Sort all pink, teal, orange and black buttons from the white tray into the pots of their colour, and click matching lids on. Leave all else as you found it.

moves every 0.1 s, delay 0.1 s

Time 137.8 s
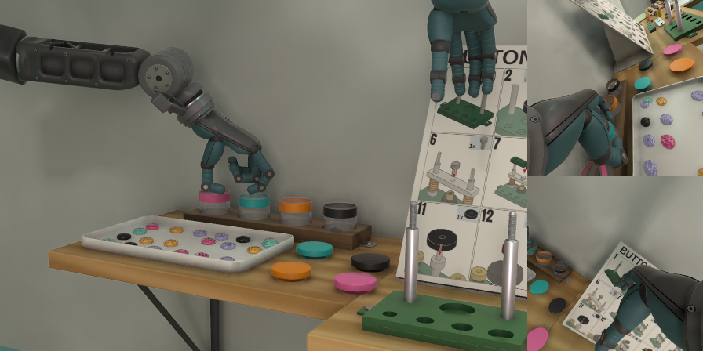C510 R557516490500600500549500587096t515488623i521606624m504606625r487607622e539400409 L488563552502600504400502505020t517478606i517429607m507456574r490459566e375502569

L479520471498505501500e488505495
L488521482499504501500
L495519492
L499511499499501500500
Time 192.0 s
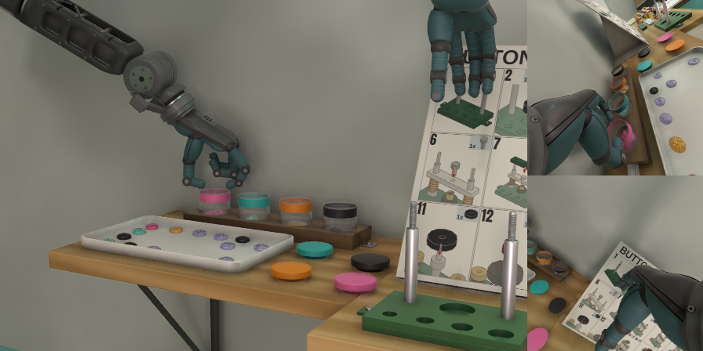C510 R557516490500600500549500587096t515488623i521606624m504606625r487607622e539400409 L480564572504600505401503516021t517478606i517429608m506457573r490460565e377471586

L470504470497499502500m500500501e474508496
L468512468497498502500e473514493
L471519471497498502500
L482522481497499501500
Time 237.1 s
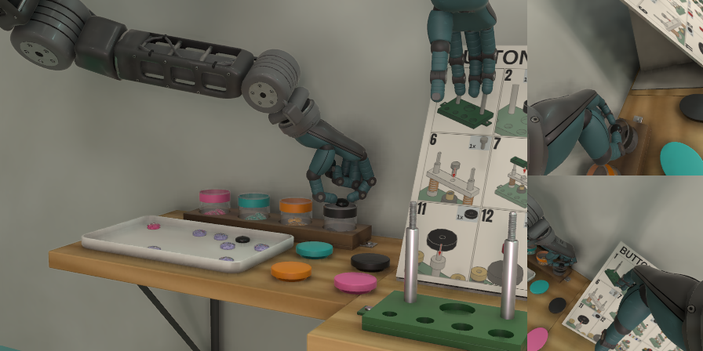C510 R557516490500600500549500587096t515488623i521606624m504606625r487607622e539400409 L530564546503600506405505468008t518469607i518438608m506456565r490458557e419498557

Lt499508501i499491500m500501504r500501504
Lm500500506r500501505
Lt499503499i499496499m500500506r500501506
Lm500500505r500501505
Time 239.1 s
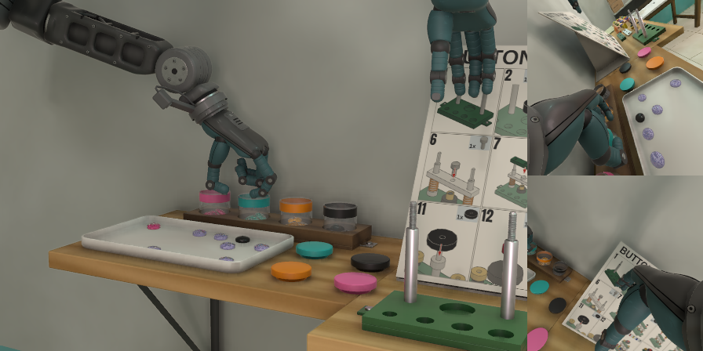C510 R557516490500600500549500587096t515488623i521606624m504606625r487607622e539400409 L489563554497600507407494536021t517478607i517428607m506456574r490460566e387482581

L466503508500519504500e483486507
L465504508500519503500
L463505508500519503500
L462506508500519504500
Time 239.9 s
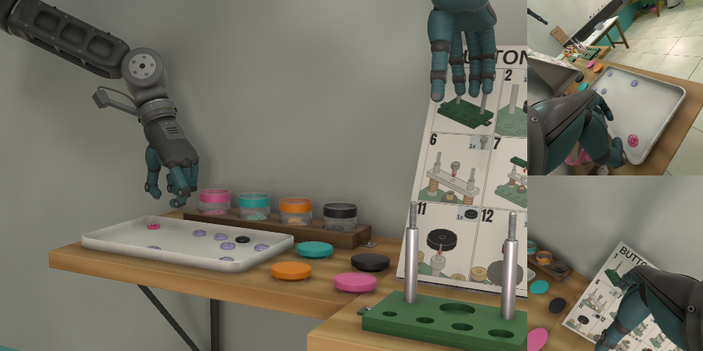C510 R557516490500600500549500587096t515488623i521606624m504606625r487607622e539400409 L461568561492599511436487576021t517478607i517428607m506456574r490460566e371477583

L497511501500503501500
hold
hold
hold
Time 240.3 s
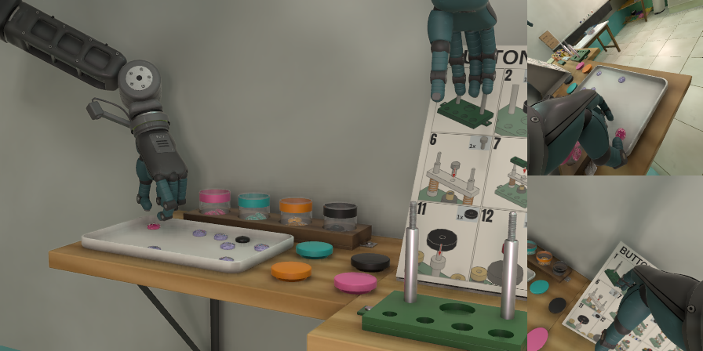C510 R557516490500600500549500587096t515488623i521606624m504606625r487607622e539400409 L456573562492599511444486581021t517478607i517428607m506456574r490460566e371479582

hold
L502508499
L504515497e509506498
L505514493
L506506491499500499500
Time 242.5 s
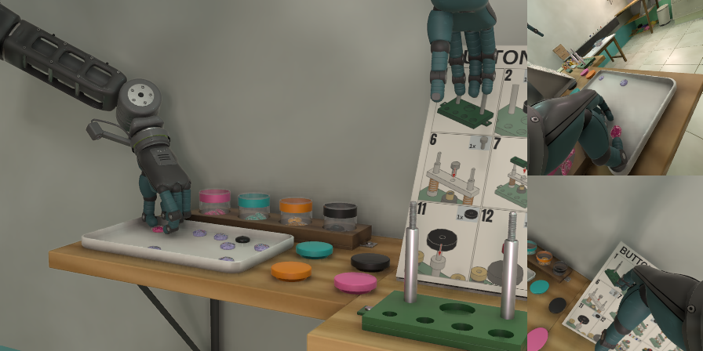C510 R557516490500600500549500587096t515488623i521606624m504606625r487607622e539400409 L459578557500600500443500582020t517477607i517429607m506456574r490460566e371486579

Li501505500
hold
Lt501498500i501504501
L499501500t500497500i500504501
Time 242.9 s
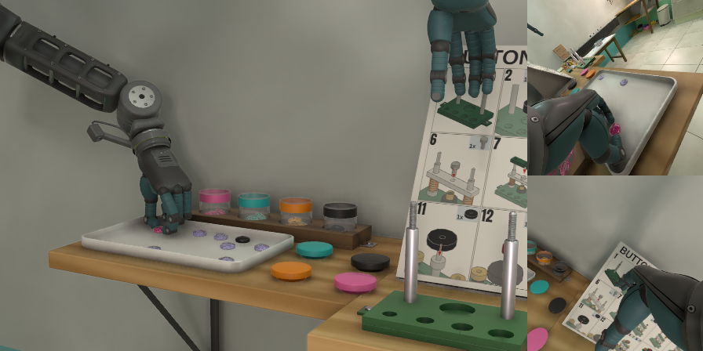C510 R557516490500600500549500587096t515488623i521606624m504606625r487607622e539400409 L460579557500600500443500582013t517473606i518435607m506456574r490460566e371486579

Lt500497500i500504501
L498501501t500496500i500505500
L498498502t500500499i500502499
L499493501t501498498i501504498m500500498r500500498e499493503
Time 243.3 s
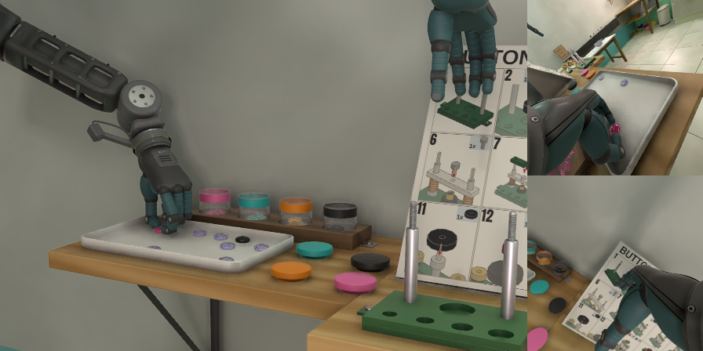C510 R557516490500600500549500587096t515488623i521606624m504606625r487607622e539400409 L460579557500600500443500582009t517471607i518437608m506456574r490460566e371486579

L500485500m500500497r500500497e498490505
L501479500t500496499i500504499m500500497e496487506
L500478501i500504499m500500497r500500497
L500481500m500500497r500500497
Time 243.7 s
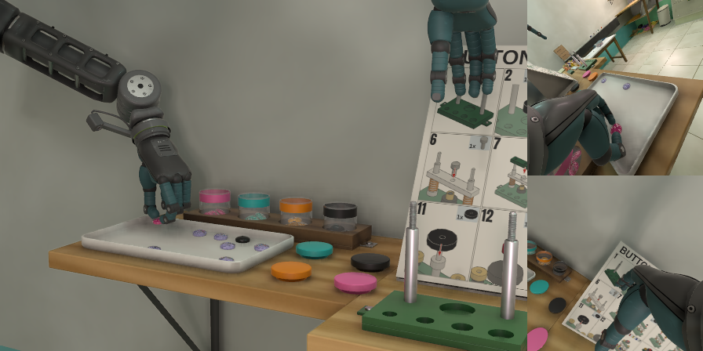C510 R557516490500600500549500587096t515488623i521606624m504606625r487607622e539400409 L460574557500600500443500582008t518470606i518438608m506456571r490460563e370482581

L500489500i501504498m500500497
Lm500500497r500499497
L500499500
Lm500500497
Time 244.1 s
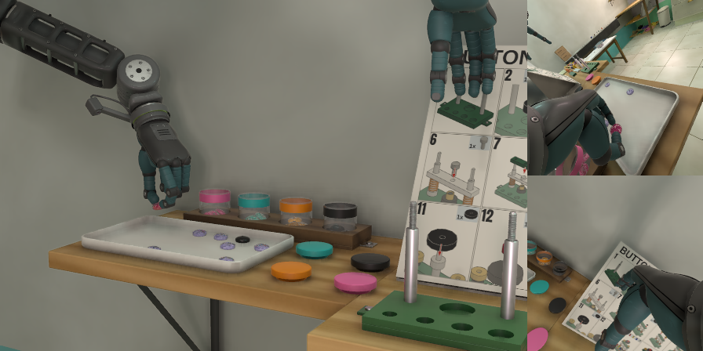C510 R557516490500600500549500587096t515488623i521606624m504606625r487607622e539400409 L459568557500600500443500582007t518469607i518438608m506456567r490460560e369480582

L500499500m500499498r500499499
L502495502500497500500
L505490503500493500500
L510488507500488499500
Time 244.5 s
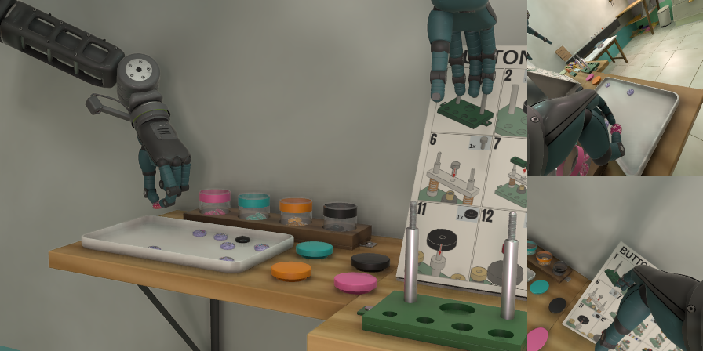C510 R557516490500600500549500587096t515488623i521606624m504606625r487607622e539400409 L460567557500600500442500581007t518469607i518438608m506455565r490458558e368479582

L514490510501484499500
L516492512501481499500
L517494512501480498500
L517496512501480498500e504493503
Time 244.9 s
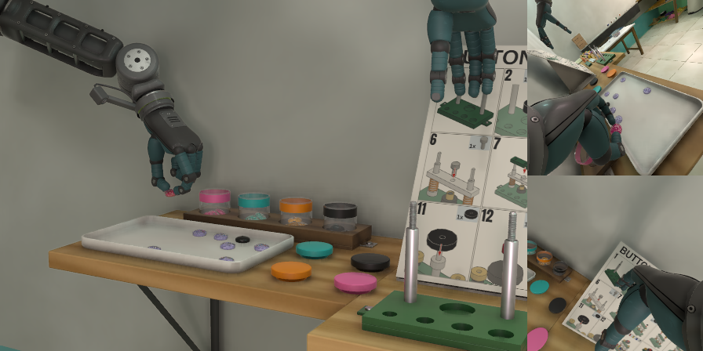C510 R557516490500600500549500587096t515488623i521606624m504606625r487607622e539400409 L464563560501600501429500570008t518469607i518438608m506455565r490458558e368477583

L517498512502480498500
L518499513502480498500
L517500512501480499500
L518501513501481499500
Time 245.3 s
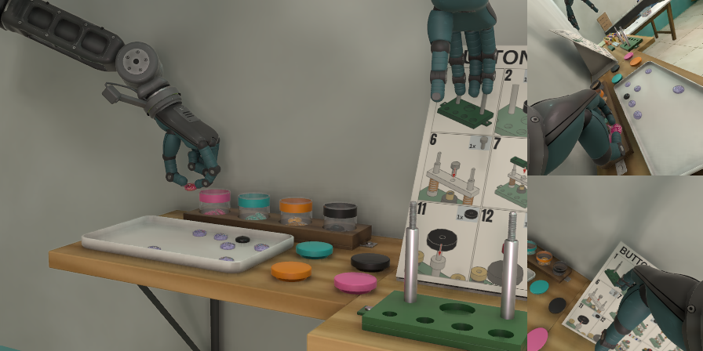C510 R557516490500600500549500587096t515488623i521606624m504606625r487607622e539400409 L471562566503600504412501547008t518469607i518438608m506455565r490458558e370475584

L518502513501482498500
L515504512501486499500
L511505510501490499500t500498499i501504498
L507504506t500499499i500501499
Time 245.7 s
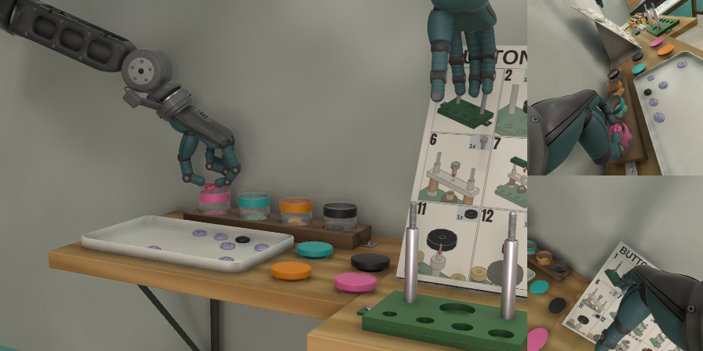C510 R557516490500600500549500587096t515488623i521606624m504606625r487607622e539400409 L478562571503600505403502522008t518469607i518438608m506455565r490458558e373478583

Lt500501500i500499500
L500501500500500500500t500504501i500497500
Lt499506501i499495500
Lt499508500i499491500m500501504r500501504
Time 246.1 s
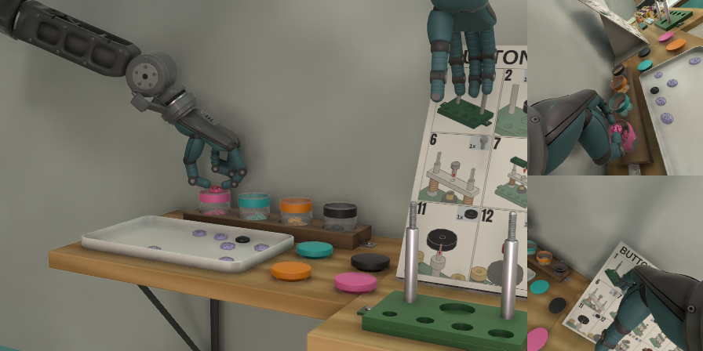C510 R557516490500600500549500587096t515488623i521606624m504606625r487607622e539400409 L481564573503600506401502516009t518470607i518437608m506455565r490458558e374479582

Lt499505499m500501507r500501505
Li499496499m500501507r500501506
L500500499m500500505r500501504
L502498493500501501500m500500503r500501503
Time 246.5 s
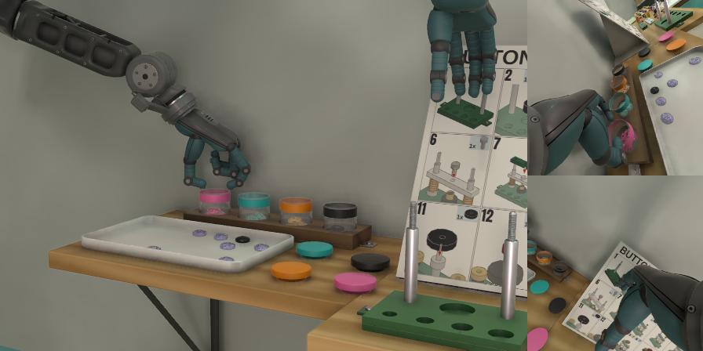C510 R557516490500600500549500587096t515488623i521606624m504606625r487607622e539400409 L481564573503600506401502516020t517478607i517429608m506456570r490459562e374479582

L505497484499504501500r500500502
L511497472499508502500m500500501
L515499462499511502500
L519502455498513503500e531501498
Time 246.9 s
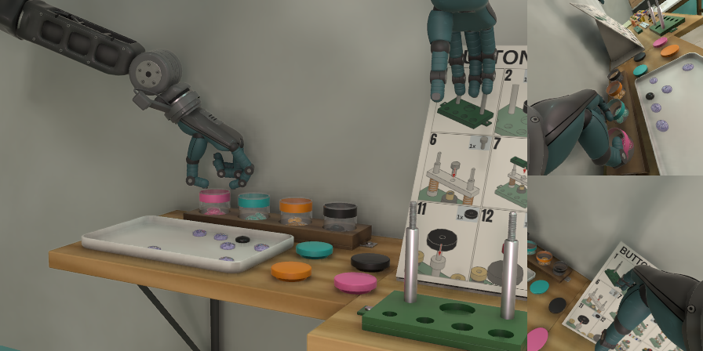C510 R557516490500600500549500587096t515488623i521606624m504606625r487607622e539400409 L483563567502600505402501522020t517478606i517429607m506457574r490460566e377480582

L519506454498515503500e536502496
L519512457498515503500e537505493
L516518463498513503500
L510521476499509502500
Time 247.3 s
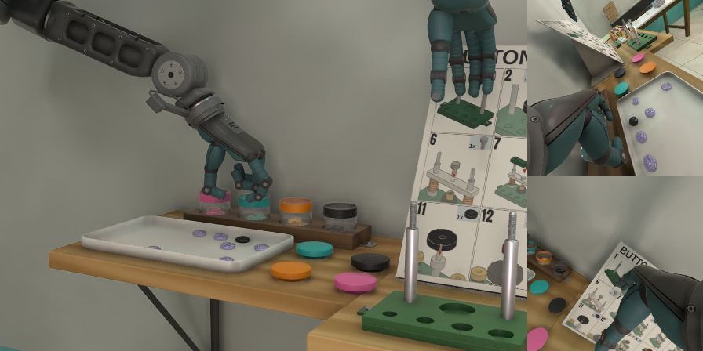C510 R557516490500600500549500587096t515488623i521606624m504606625r487607622e539400409 L490566549499600503409498541020t517478606i517429607m506457574r490460566e390481581

L504519489499505501500
L500512498
hold
hold
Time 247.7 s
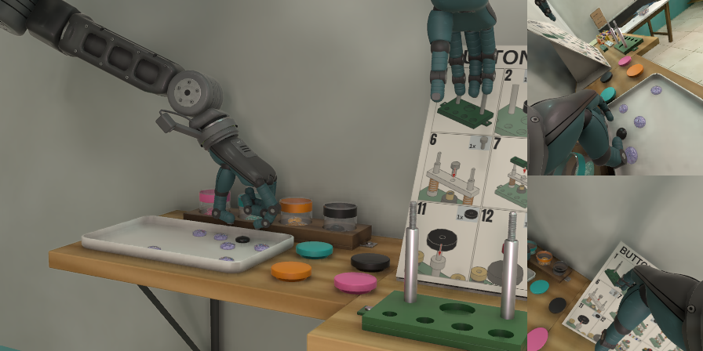C510 R557516490500600500549500587096t515488623i521606624m504606625r487607622e539400409 L493573542497600501413496549020t517478606i517429607m506457574r490460566e397485577

L500500501
hold
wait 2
L503508498
L506515496
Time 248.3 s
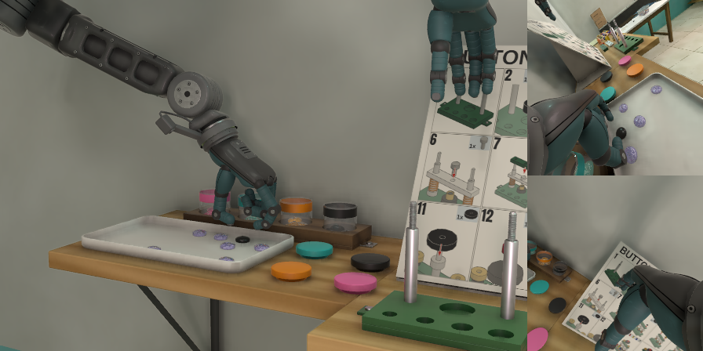C510 R557516490500600500549500587096t515488623i521606624m504606625r487607622e539400409 L493573542497600501413497549020t517478606i517429607m506457574r490460566e397485577

L508513494499500499500
L509505494499500497500
L509500496498500495500
L508499495497500494500
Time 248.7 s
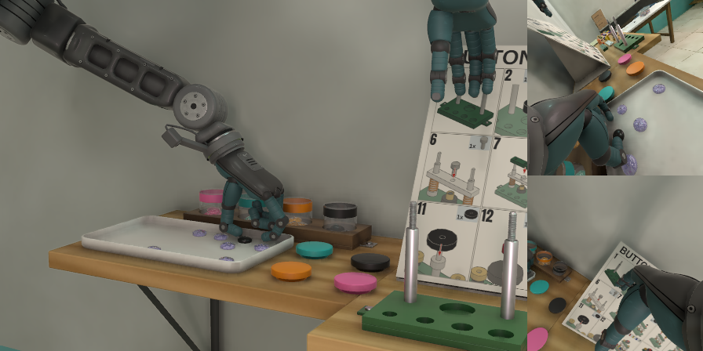C510 R557516490500600500549500587096t515488623i521606624m504606625r487607622e539400409 L497577540499600500413499549020t517478606i517429607m506457574r490460566e399488575

L508499495496500494500
L506500496497500495500
L501501499501500502500
L495503502505500508500
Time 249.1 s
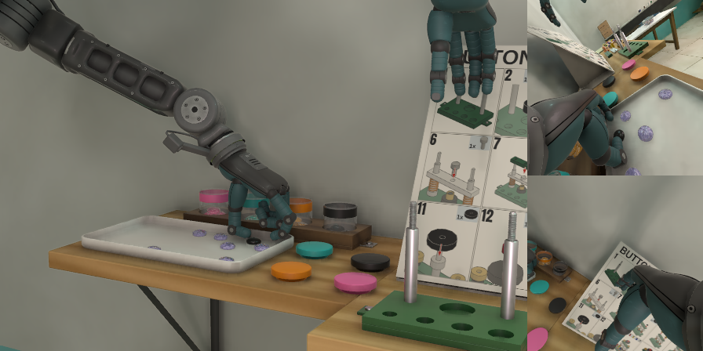C510 R557516490500600500549500587096t515488623i521606624m504606625r487607622e539400409 L500577538507600496413508549020t517478606i517429607m506457574r490460566e399491573

L495502503505500507500
hold
L499500501500500501500
hold
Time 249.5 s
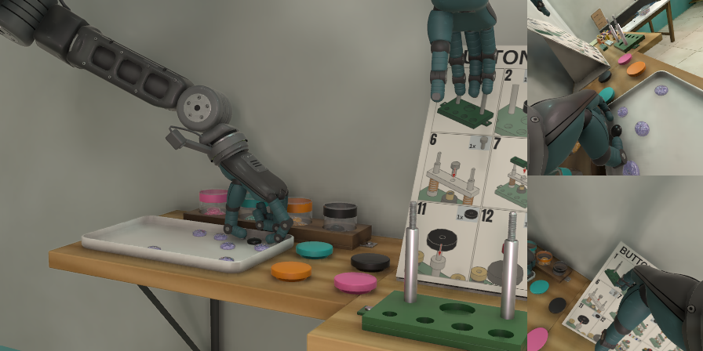C510 R557516490500600500549500587096t515488623i521606624m504606625r487607622e539400409 L498578539499600501413498549020t517478606i517429607m506457574r490460566e401489574

hold
hold
L499502500
L500504500t501495500i501505500
L500504500
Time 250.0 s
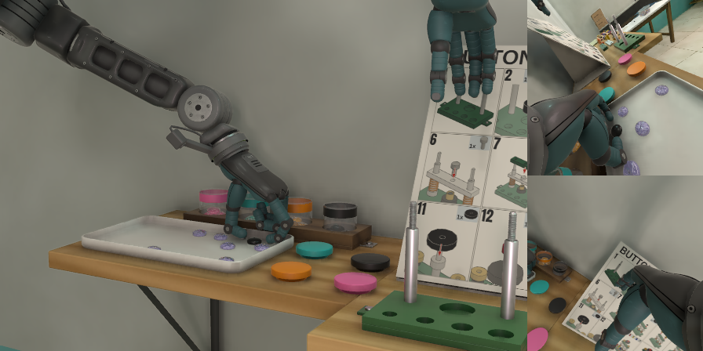C510 R557516490500600500549500587096t515488623i521606624m504606625r487607622e539400409 L498578539498600501413498549020t517478606i517429607m506457574r490460566e401489574

L500503500e503498500
Lt500498500i500504500
Li500504501
Lt500498500i500504501
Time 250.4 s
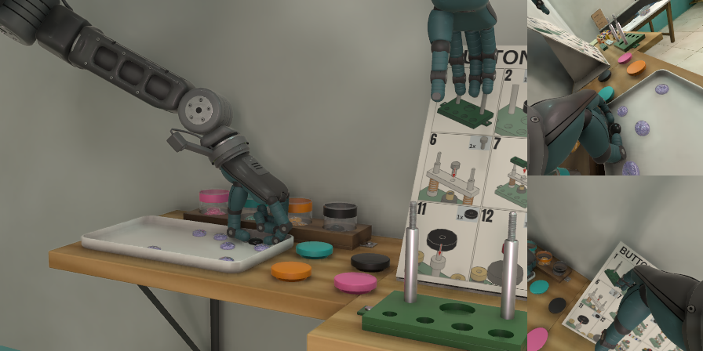C510 R557516490500600500549500587096t515488623i521606624m504606625r487607622e539400409 L498579539499600501413498549012t518473606i518434607m506457574r490460566e402489574

Lt500497500i500504501
Lt500496500i501505500
L498501501i501505500
L498498501t500501499i500501499
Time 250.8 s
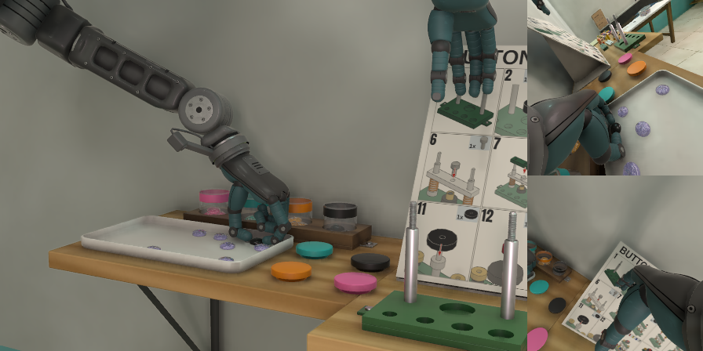C510 R557516490500600500549500587096t515488623i521606624m504606625r487607622e539400409 L498579539499600500413499549008t517470607i518437608m506457574r490460566e402489574

L498494500t500498498i500503498m500500498r500500498
L500486500m500500497r500500497
L501479500t501496499i501504499m500500497
L501477501t500497499m500500497r500500497
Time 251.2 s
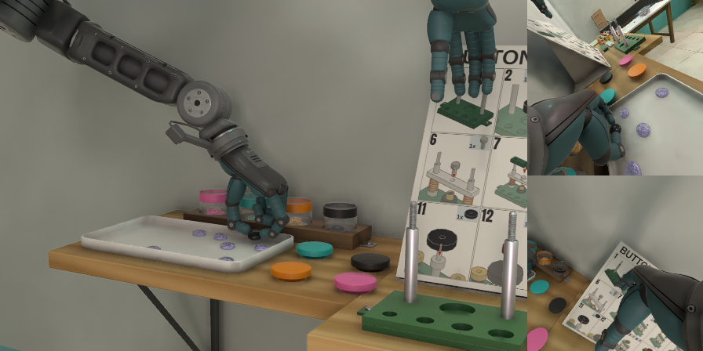C510 R557516490500600500549500587096t515488623i521606624m504606625r487607622e539400409 L498575539498600501413498549007t518469606i518438607m506456572r490460564e401487575

L500480500m500500497r500500497
L500488499m500500497
Lm500500497r500500497
hold
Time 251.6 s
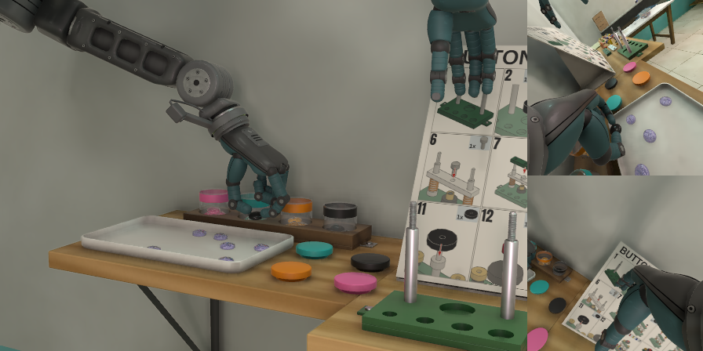C510 R557516490500600500549500587096t515488623i521606624m504606625r487607622e539400409 L498568539498600501413498549007t518469606i518438608m506456568r490460561e400484577

L500500500m500500497r500499498
L501499501
L504494501500499500500
L510489501501496499500m500499499r500499499
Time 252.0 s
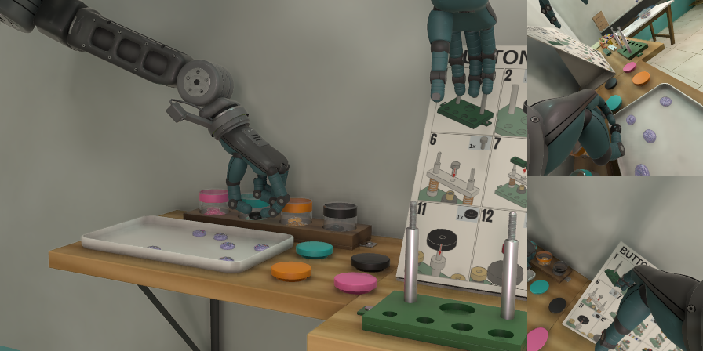C510 R557516490500600500549500587096t515488623i521606624m504606625r487607622e539400409 L498568539498600501413498549007t518469606i518438608m506456565r490459558e400484577

L523487503501493499500
L535488505502489498500
L544491506502486497500
L547495507502485497500e532504483
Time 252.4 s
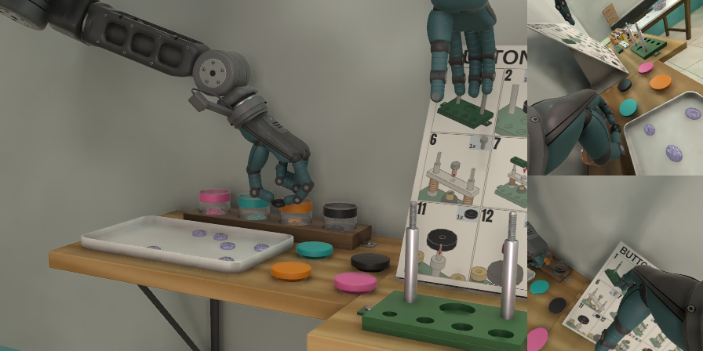C510 R557516490500600500549500587096t515488623i521606624m504606625r487607622e539400409 L509563541500600503408499538007t518469606i518438608m506455564r490458557e405483576

L546499508502485497500e533503481
L542501508502487498500
L531504507502491498500
L520506506502495499500t500498499i500503498e513510484
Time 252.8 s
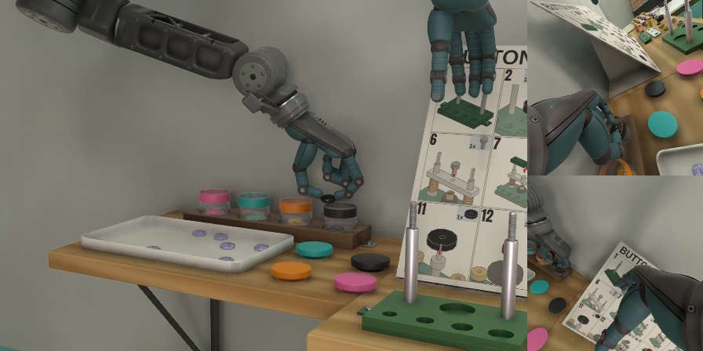C510 R557516490500600500549500587096t515488623i521606624m504606625r487607622e539400409 L527562544502600505402501519007t518469606i518438608m506455564r490458557e418484568

L509505505501498499500t500499500i500501500e504511490
L503503502t500501500i500499500e499509494
Lt500504501i500497500
Lt500506501i500494500
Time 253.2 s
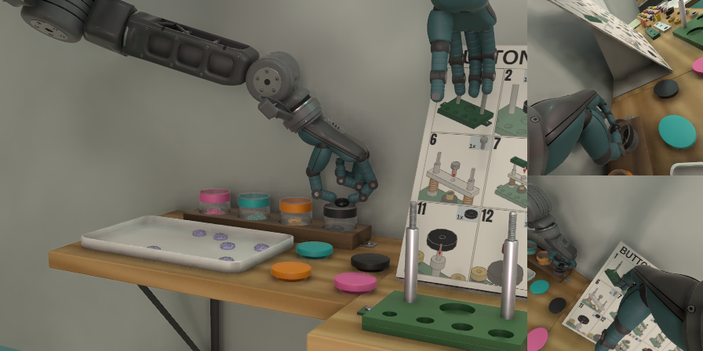C510 R557516490500600500549500587096t515488623i521606624m504606625r487607622e539400409 L531564546503600506401502517008t518469607i518438608m506455564r490458557e421488563

Lt499508501i499491500m500501505r500501504
Lm500500506r500501505
Lt499503499m500500506r500502506
Lm500500505r500501505
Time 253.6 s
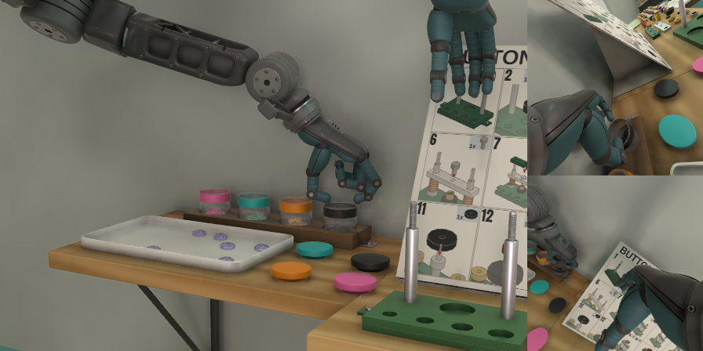C510 R557516490500600500549500587096t515488623i521606624m504606625r487607622e539400409 L531564546503600506401502517021t517478608i517428608m506456569r490459561e421488563

R501500502 L499500501500499500500m500501504 B500500499
R500500504500499500500 L498500503 B500500496
R499500506 L496500505500499500500r500500501 B500500494
R498500507500498500500 L495500506500498500500m500500501 B500500491
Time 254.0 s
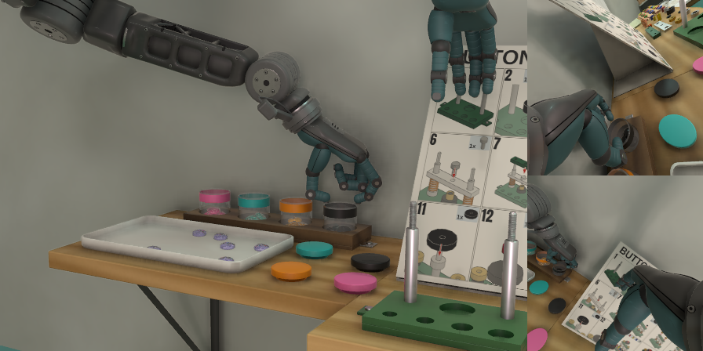C510 R557516490500600500549500587096t515488623i521606624m504606625r487607622e540400409 L531564546503600506401502516021t517478607i517428608m506457573r490460565e421488564

R498500510500498500500 L494500508 B500500489
R498500512500497500500 L493500509500497500500 B500500486
R497500515500497500500 L492500512500497500500 B500500484
R497500516500496500500 L490500512500496500500 B500500482
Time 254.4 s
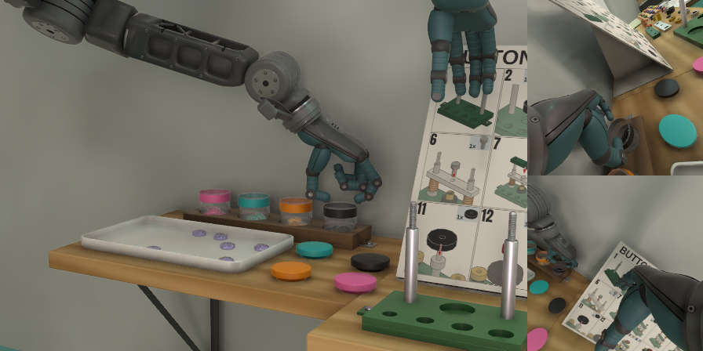C510 R557516490500600500549500587096t515488623i521606624m504606625r487607622e540400409 L531564546503600506401502516021t517478607i517428608m506457574r490460566e421488566

R497500518500496500500 L489500514500496500500 B500500480
R497500519500496500500 L488500514500496500500 B500500479
R496500520500496500500 L488500516500496500500 B500500478
R496499521500495500500 L488500517500495500500 B500500477
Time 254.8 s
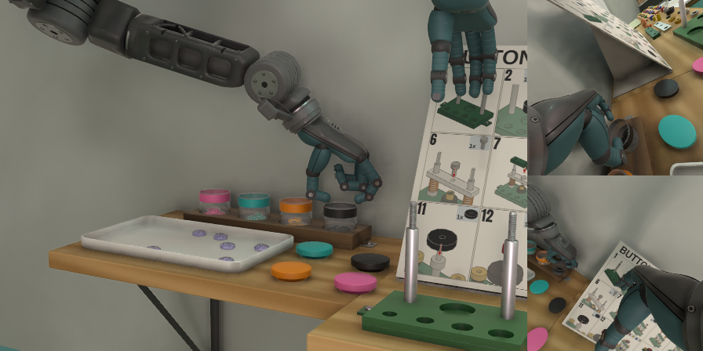C510 R557516490500600499549501587096t515488623i521606624m504606625r487607622e541401408 L531564546503600506401502516021t517478607i517428608m506457574r490460566e422489569

R496499521501495500500 L487500517500495500500 B500500476
R497500521501495500500 L487500517500495500500 B500500475
R496500521500496500500 L487500517500495500500 B500500475
R496500522500496500500 L487500517500496500500e487497510 B500500475
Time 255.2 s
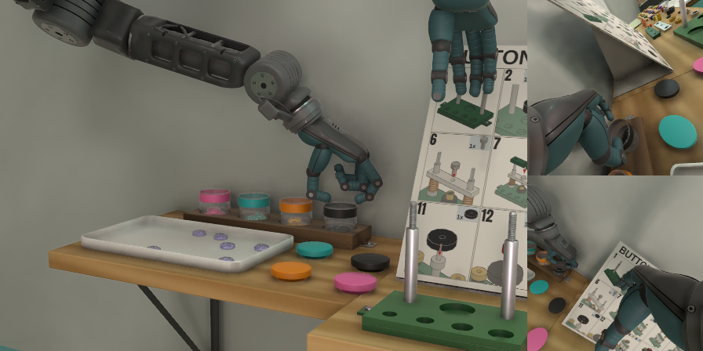C510 R557516489500600500549500587096t515488623i521606624m504606625r487607622e541402405 L531564545504600506401502516021t517478607i517428608m506457574r490460566e423489573

R497500522500495500500 L487500517500496500500 B500500476
R497500521500495500500 L487500516500496500500 B500500477
R496500519500496500500e506499518 L488500514500496501500 B500500478
R497500518500496500500e506499516 L489500514500496501500 B500500479
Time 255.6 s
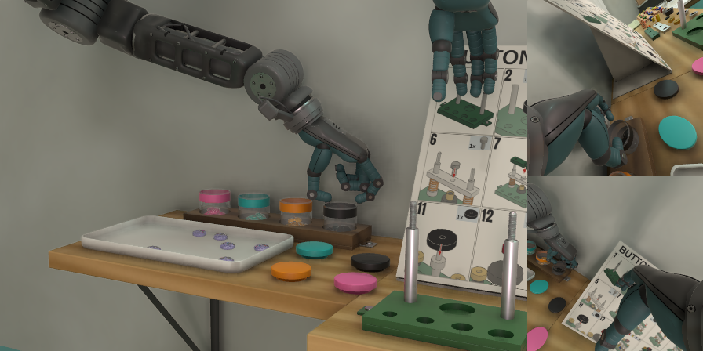C510 R557516489500600499549501587096t515488623i521606624m504606625r487607622e540403405 L531564545504600506402502517021t517478607i517428608m506457574r490460566e425489577

R497500517500496500500e506500515 L491500514500496500500 B500500481
R498499515500497500500e505500513 L491500512500496500500 B500500483
R498500513500497500500e504500511 L491501510500497500500 B500500485
R498500511e504500509 L493500508500498500500 B500500487
